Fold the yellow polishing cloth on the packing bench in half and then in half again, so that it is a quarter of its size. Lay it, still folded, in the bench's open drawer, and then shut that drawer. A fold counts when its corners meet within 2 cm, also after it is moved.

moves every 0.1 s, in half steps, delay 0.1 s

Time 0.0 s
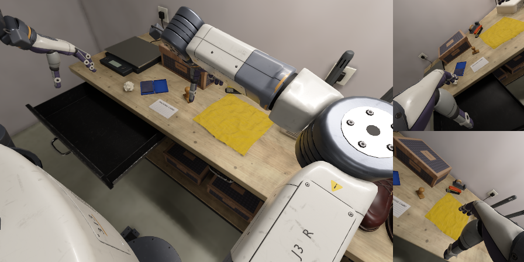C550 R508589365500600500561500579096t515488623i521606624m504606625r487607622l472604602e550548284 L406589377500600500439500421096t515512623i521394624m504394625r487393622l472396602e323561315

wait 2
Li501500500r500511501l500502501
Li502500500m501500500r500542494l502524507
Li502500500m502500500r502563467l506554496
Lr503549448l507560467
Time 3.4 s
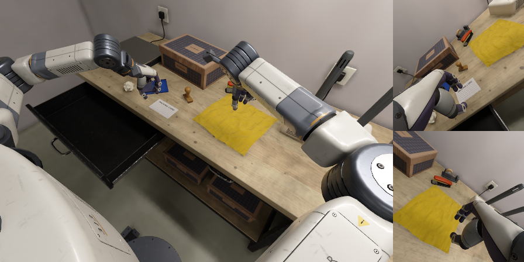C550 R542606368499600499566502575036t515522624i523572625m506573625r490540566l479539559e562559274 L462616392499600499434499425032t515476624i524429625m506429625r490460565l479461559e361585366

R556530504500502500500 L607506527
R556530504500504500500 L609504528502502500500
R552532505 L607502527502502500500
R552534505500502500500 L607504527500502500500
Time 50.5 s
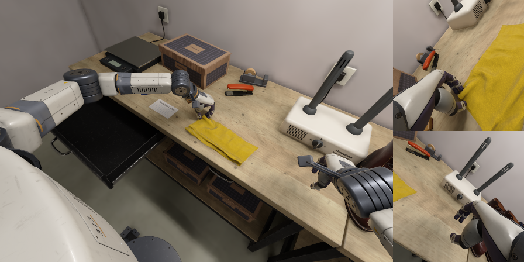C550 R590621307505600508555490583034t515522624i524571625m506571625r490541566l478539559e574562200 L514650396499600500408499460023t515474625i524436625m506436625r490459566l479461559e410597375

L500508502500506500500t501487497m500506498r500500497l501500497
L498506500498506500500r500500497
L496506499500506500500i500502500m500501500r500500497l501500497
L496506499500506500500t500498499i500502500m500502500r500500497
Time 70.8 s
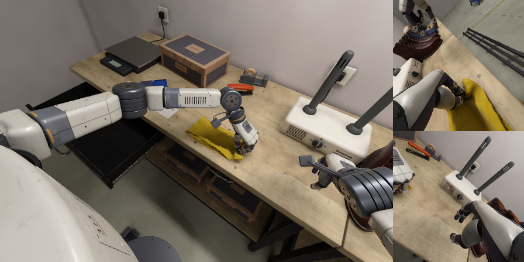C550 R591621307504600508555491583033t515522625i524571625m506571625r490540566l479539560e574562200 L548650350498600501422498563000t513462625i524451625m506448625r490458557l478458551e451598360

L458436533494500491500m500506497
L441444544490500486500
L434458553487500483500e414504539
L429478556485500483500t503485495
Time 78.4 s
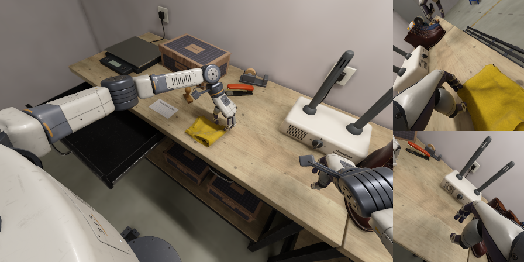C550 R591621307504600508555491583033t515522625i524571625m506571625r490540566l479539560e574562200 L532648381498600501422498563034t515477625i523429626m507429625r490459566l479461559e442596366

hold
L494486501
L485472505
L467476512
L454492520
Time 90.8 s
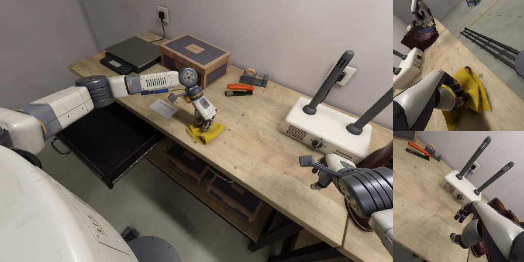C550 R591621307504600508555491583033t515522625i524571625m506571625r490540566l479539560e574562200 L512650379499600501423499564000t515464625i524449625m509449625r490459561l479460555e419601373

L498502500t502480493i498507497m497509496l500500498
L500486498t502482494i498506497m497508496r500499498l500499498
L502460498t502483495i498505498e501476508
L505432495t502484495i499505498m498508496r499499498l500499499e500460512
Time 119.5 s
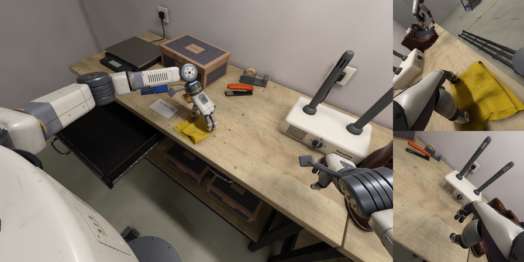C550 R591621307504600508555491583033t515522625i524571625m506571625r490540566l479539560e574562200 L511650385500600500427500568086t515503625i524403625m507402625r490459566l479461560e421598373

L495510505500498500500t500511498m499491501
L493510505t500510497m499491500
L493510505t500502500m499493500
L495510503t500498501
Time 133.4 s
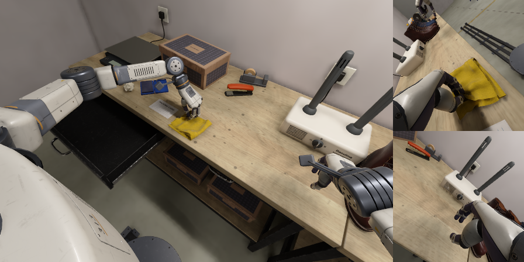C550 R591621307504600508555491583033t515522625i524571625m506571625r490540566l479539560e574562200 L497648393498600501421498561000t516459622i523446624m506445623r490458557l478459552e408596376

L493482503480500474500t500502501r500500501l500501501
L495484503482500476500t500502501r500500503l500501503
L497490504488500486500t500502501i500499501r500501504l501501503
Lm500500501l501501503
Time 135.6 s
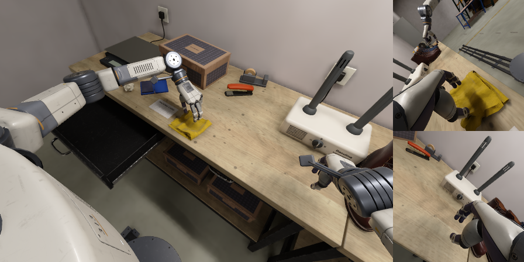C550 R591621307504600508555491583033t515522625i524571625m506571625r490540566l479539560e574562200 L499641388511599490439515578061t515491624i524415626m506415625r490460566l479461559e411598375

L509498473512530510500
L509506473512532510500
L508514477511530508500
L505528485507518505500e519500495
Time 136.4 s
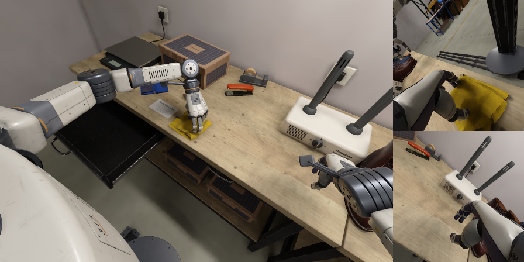C550 R591621307504600508555491583033t515522625i524571625m506571625r490540566l479539560e574562200 L501647380500600501465499593065t515493624i524414626m506414625r490460566l479461559e422596374

L500520500
L500510500
hold
hold
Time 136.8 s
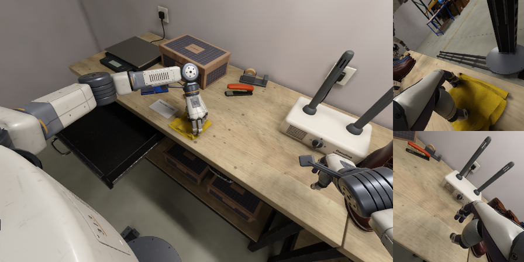C550 R591621307504600508555491583033t515522625i524571625m506571625r490540566l479539560e574562200 L501650380500600500464500593064t515493624i524414625m506414625r490460566l479461559e422598373

L502510500500502500500
L500512502498500500500
Li500499500m500499501
Lm500498501
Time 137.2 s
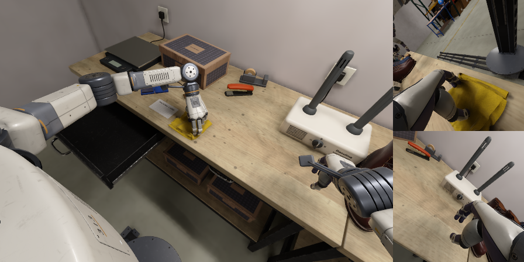C550 R590621307504600508555491583033t515522625i524571625m506571625r490540566l479539560e574562200 L501650380501600499465501594065t516494624i524414625m506414625r490460566l479461559e422598373

Lt499499501
hold
hold
L502512500500494502500
L502512500498486502500m501500500
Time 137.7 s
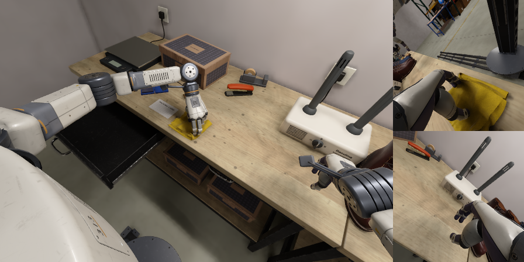C550 R590621307504600508555491583033t515522625i524571625m506571625r490540566l479539560e574562200 L501650380501600500464501593065t515493625i524413625m506414625r490460566l479461559e422598373

L502512498498476500500t500496500i500503500m500503500r500500499l500499499
L502512498500470500500t501491500i500505500m499505500r500500497l501500497
L500512498498466500500l501499497
L500512498498464500500i499504500m500504500r500500497
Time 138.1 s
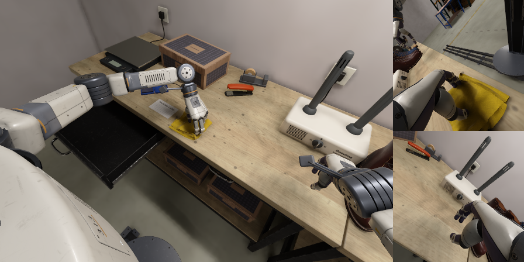C550 R591621307504600508555491583033t515522625i524571625m506571625r490540566l479539560e574562200 L502650379501600500449501586059t513491625i524417625m506417625r490460564l479461557e418599374

L501512496498464502500m500503500r500500497l501500498e463502503
L501512496498464502500t503496500i500502500l500500498
L501512496498464500500m500502500r500499498l500499498
L499512494498462500500t503498500i500501500l500499500
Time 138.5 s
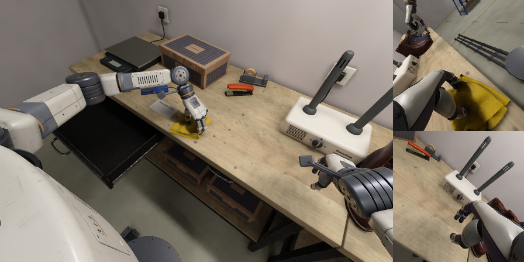C550 R591621307504600508555491583033t515522625i524571625m506571625r490540566l479539560e574562200 L502650379501600500429501570052t512487625i524420625m506421625r490460561l479460555e411599374

L499512494498462500500i500501500r500499501l500500501
L499512494500464500500i500501500m500501500r500500502l500501502
L499512494500464500500r500500502l500501502
L499510494498464500500m500501500r500500502l500500502
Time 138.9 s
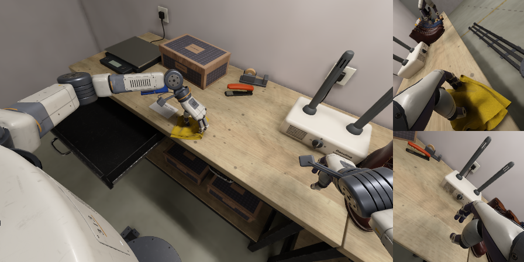C550 R591621307504600508555491583033t515522625i524571625m506571625r490540566l479539560e574562200 L503650378501600501413501550050t513487624i524422625m506422625r490459562l478460556e404600375

L497510493498464500500
L497512491498464500500r500500502l501500501
L497510491498462500500
L497510491498464500500l500500501e482492501
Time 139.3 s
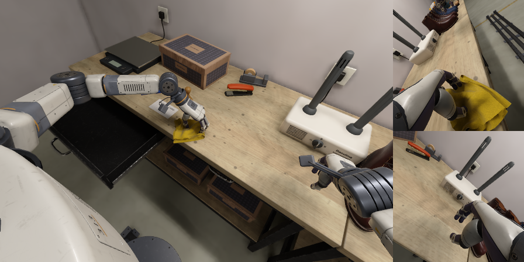C550 R591621307504600508555491583033t515522625i524571625m506571625r490540566l479539560e574562200 L503650376501600501404501526049t512487624i524423625m506422625r490459564l479461558e399599375

L497512491500464500500l500500501
L496512489500464502500
L496512489498464502500
L496512489498464500500m500501500
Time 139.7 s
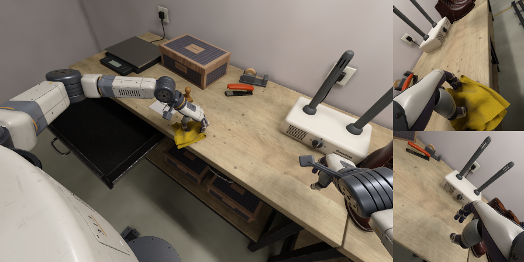C550 R591621307504600508555491583033t515522625i524571625m506571625r490540566l479539560e574562200 L502650375501600501400501501049t513486624i524423625m506422625r490459565l479461558e396598375

L494512489500464500500
L494512487500464500500
L496510487498464500500
L496510489498468500500
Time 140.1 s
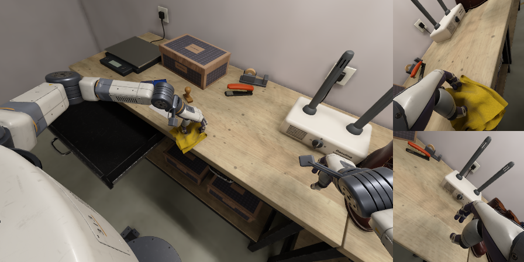C550 R591621307504600508555491583033t515522625i524571625m506571625r490540566l479539560e574562200 L502650373501600501403501476048t512486624i524422625m506423625r490459565l479461558e395599374

L496510491500474500500i500501500
L495510493500482500500
Lt503500500
L498510498
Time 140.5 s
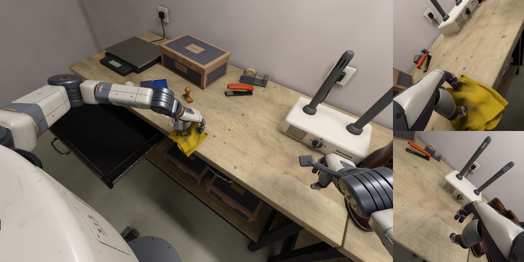C550 R591621307504600508555491583033t515522625i524571625m506571625r490540566l479539560e574562200 L501650371501600501408501461047t512485624i524422625m506423625r490459565l479461558e396601374

hold
hold
L496510497498496502500i500499500r500501501
L493510495498494502500t503504501i500495501m500495501l500500501
L491510494500494502500t502509500i500491500m500490500
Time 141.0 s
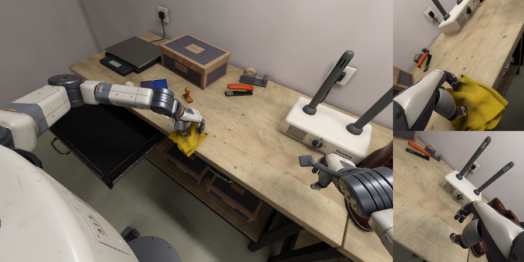C550 R591621307504600508555491583033t515522625i524571625m506571625r490540566l479539560e574562200 L501650371501600501409501459048t513485624i524422625m506423625r490460565l479461559e396602374

L491510494500494500500t501510500i500491500m500490500r500500501
L492510497500494500500t501509500i500492500m500491500
L494510499498494502500t501507500i500494500m500494500
L494508499498494502500t502506500m500496500
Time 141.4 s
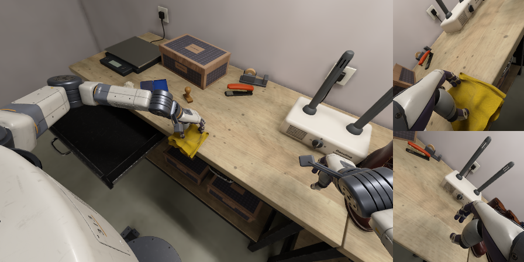C550 R591621307504600508555491583033t515522625i524571625m506571625r490540566l479539560e574562200 L500650370501600501410501456066t514493624i524412626m507412625r490460566l478461559e395602373

L494508499
hold
hold
Lm499499501
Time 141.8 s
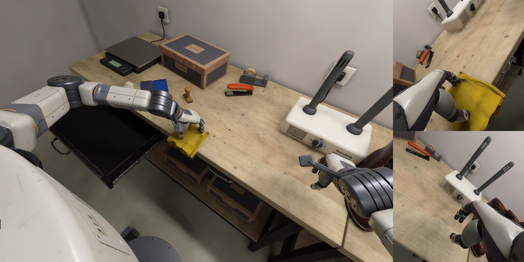C550 R591621307504600508555491583033t515522625i524571625m506571625r490540566l479539560e574562200 L499650370501600501411501454071t515496624i524409625m507410625r490460566l478461559e395602373

Li500500499
Li500501500m499500501
Lt501498500
L496508501500498502500t501492501i500503501m500503500r500500498l500500499
L496506501t501489500i500505500m500505499r500500497l501500497
L498490502t500489500m500505500
L498472500502498498500t500491500i500504500m500504500r500500497l501499497e497482506
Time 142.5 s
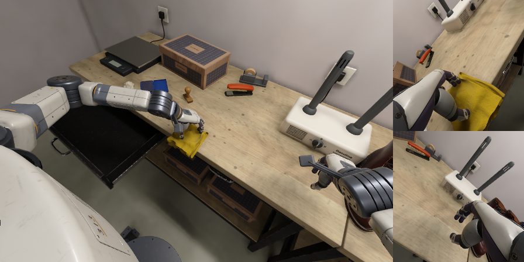C550 R591621307504600508555491583033t515522625i524571625m506571625r490540566l479539560e574562200 L499650370500600501411501454065t515492625i524412626m506412625r490460564l479461558e395602373

L494460497510494490500t500492499i500506500m500506500r500500497
L489460492518490479500t500493499i500506500m500506500r500500497l500500498
L482468487521488475500t500499500i500504500m500504500r500500504l500501504
L485482491513492482500t500499501i500512500m500511501
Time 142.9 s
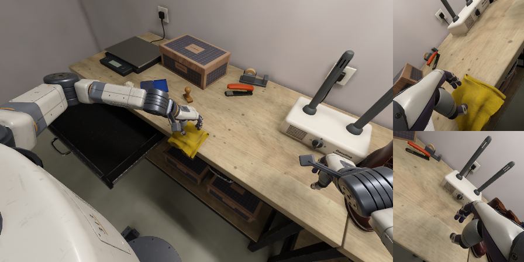C550 R591621307504600508555491583033t515522625i524571625m506571625r490540566l479539560e574562200 L498644369507599508414510451046t515481624i524419625m506419625r491460561l479460555e392600373

Lt500498501
Li500505500m500505500
L502500500500500500500t500496500i500502500m500503500
L498496498502500498500t500497499i500502500m500503499
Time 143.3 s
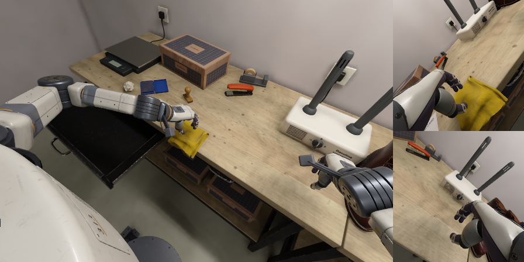C550 R591621307504600508555491583033t515522625i524571625m506571625r490540566l479539560e574562200 L497641369515598514417520449034t515479625i524430625m506429626r490460566l479461559e388602372

L495490495505498495500t500499500i500501500m500501500
L489486492508494487500t500499500
L478486488516490480500
L467492480521488475500
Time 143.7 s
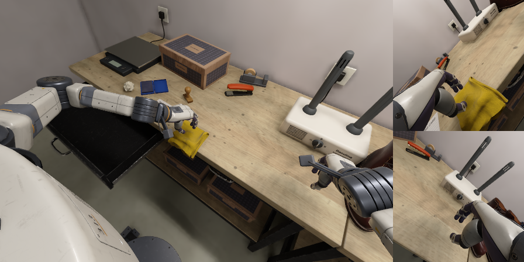C550 R591621307504600508555491583033t515522625i524571625m506571625r490540566l479539560e574562200 L496639368519597518419525448030t515476624i524431625m506431625r490460566l479461559e387603372

L461496477521488473500
L461500477521488473500m500501500
L463504477523486474500
L465506480523486474500
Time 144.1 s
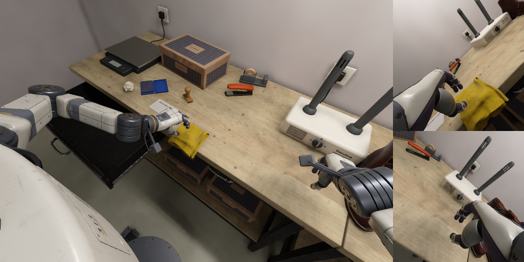C550 R591621307504600508555491583033t515522625i524571625m506571625r490540566l479539560e574562200 L489638364534588534430547447030t515476624i524431625m506431626r490460566l479461559e378609366

L467510480523486474500e471534470
L467516480523486474500
L471524481523486474500
L475532483523488474500
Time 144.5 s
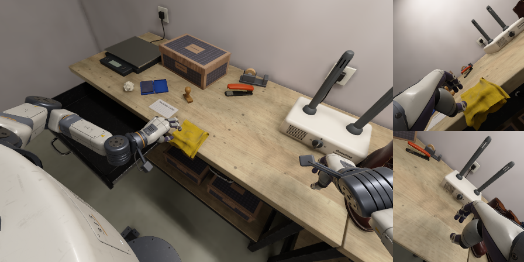C550 R591621307504600508555491583033t515522625i524571625m506571625r490540566l479539560e574562200 L482639360545573551446568450030t515476624i524431625m506431625r490460566l479461559e372616360

L482536487523488474500
L488538490521488475500
L492534490515492482500
L495528493510496490500
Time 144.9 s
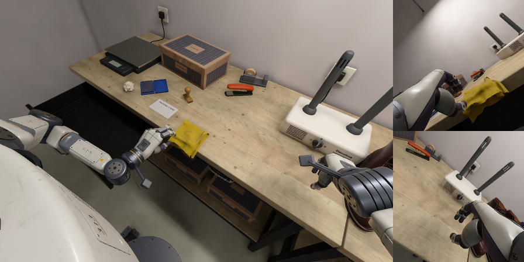C550 R591621307504600508555491583033t515522625i524571625m506571625r490540566l479539560e574562200 L478646358552555565465583457030t515476624i524431625m506432625r490460566l479461559e370626352

hold
L500504500
hold
hold
L508506503t500507500i500493500m500492500
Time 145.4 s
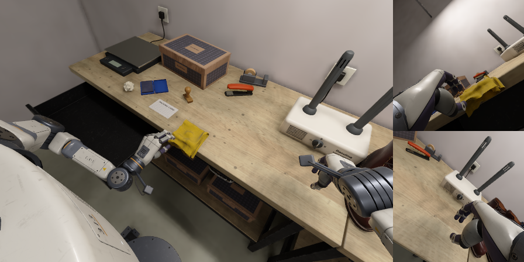C550 R591621307504600508555491583033t515522625i524571625m506571625r490540566l479539560e574562200 L478649357553550569470587460030t515476624i524431625m506432625r490460566l479461559e371628350

L513512508
L519514509500498500500
L518514511e519506506
L518510513
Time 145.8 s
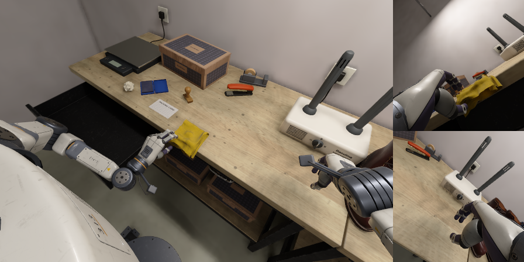C550 R591621307504600508555491583033t515522625i524571625m506571625r490540566l479539560e574562200 L480651358552550569470587460043t515482624i524424626m506424626r490460566l479461559e373630350

L516506515
L515504517
L513500519
L510492514
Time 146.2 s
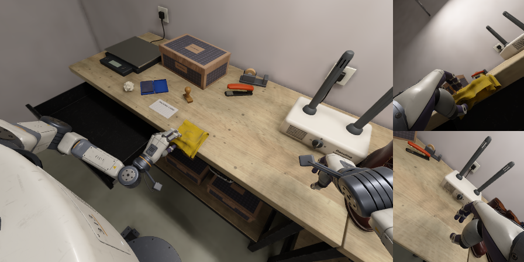C550 R591621307504600508555491583033t515522625i524571625m506571625r490540566l479539560e574562200 L484653362552550569470587460044t515482624i524424626m506424626r490460566l479461559e376630351

L507484507
hold
L500494500
hold
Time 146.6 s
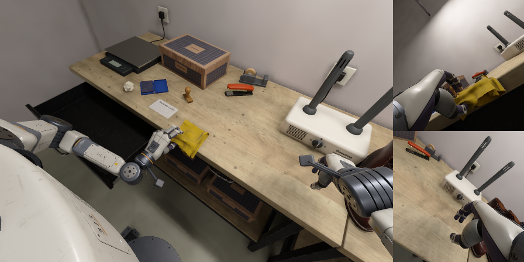C550 R591621307504600508555491583033t515522625i524571625m506571625r490540566l479539560e574562200 L485651363552550569470587460044t515482624i524424626m506424626r490460566l479461559e377630352

hold
hold
L502506502
L504510503
L505510505
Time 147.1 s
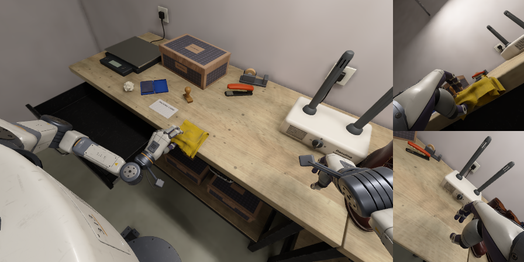C550 R591621307504600508555491583033t515522625i524571625m506571625r490540566l479539560e574562200 L485651364552550569470587460044t515482624i524424626m506424626r490460566l479461559e377630352

L507506507
L505496507
L501490504
L500488500
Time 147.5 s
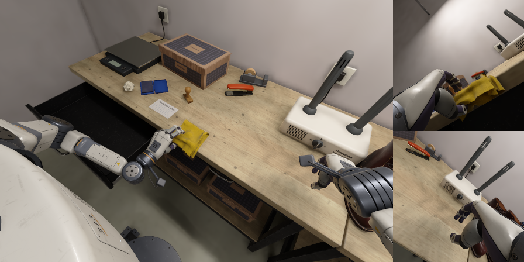C550 R591621307504600508555491583033t515522625i524571625m506571625r490540566l479539560e574562200 L486651365552550569470587460044t515483624i524424626m506424626r490460566l479461559e378630352

L498488498
L497488495500502500500
L495490493
L495494495
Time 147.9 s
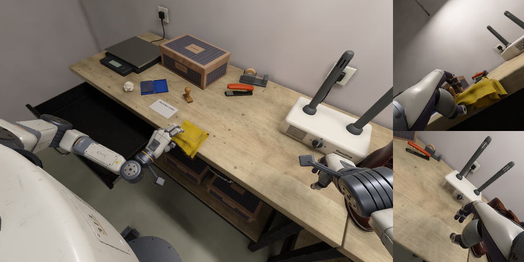C550 R591621307504600508555491583033t515522625i524571625m506571625r490540566l479539560e574562200 L486649364553550569469587460044t515483625i524424626m506424626r490460566l479461559e377629352

hold
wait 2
L498502498t500494500i500505500m500505500
L498504498
L497504495t500495500i500505500m500505500
